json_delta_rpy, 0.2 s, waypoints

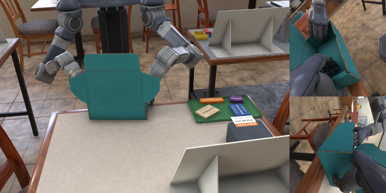R 513 -106 788, 72 -1 -70, 9 99 8, 6, tips 14 38 123, 21 59 125, 4 58 125, -12 60 121, -28 59 109. L 515 106 774, 1 5 -100, 4 100 5, 54, tips 15 -13 124, 21 -81 125, 4 -82 125, -13 -82 121, -27 -84 109. Base. Camera 1588 30 1428, -86 7 -50, 10 99 -4

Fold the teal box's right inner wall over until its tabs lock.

{"right": {"position": {"x": 0.0, "y": 0.5, "z": -16.4}, "rotation": {"roll": -0.5, "pitch": -0.1, "yaw": 0.5}, "grip": 0.00, "thumb": {"thumb_x": 1.5, "thumb_y": 8.8, "thumb_z": -2.5}, "index": {"index_x": -0.1, "index_y": -1.7, "index_z": -0.7}, "middle": {"middle_x": 0.1, "middle_y": -2.3, "middle_z": -1.1}, "ring": {"ring_x": 0.4, "ring_y": -0.9, "ring_z": -0.6}, "little": {"little_x": 0.9, "little_y": -1.7, "little_z": -0.9}}, "left": {"position": {"x": -0.5, "y": 2.3, "z": -9.9}, "rotation": {"roll": 1.7, "pitch": 0.2, "yaw": -0.3}, "thumb": {"thumb_x": 0.1, "thumb_y": 0.0, "thumb_z": 0.0}, "index": {"index_x": 1.9, "index_y": 1.1, "index_z": 0.3}, "middle": {"middle_x": -0.5, "middle_y": -0.8, "middle_z": 0.6}, "ring": {"ring_x": 0.0, "ring_y": -0.1, "ring_z": 0.0}, "little": {"little_x": 0.2, "little_y": 0.1, "little_z": 0.0}}}
